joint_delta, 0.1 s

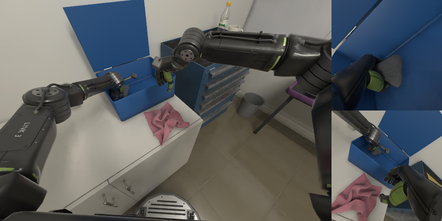R joints 107 21 -99 91 84 -55 36, 531 30 239, 0 -1 -100, 77 64 0, 39, tips 15 20 124, 21 75 125, 4 74 125, -13 75 121, -27 77 110. L joints 81 27 -106 47 54 -53 78, 701 331 28, 6 5 -100, -80 -59 -8, 10, tips 13 -37 123, 21 -62 124, 4 -62 124, -13 -60 122, -28 -61 109. Torso joints 387. Base. Head 3 49. Camera 102 5 573, 66 3 -75, 5 -100 0

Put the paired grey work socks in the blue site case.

R500500500500500500500499t500500500i500500500m500500500r500500500l500499500 L498497501495500502500490t504487495i500508497m500503499r500502499l500499500 B500500500 E500500
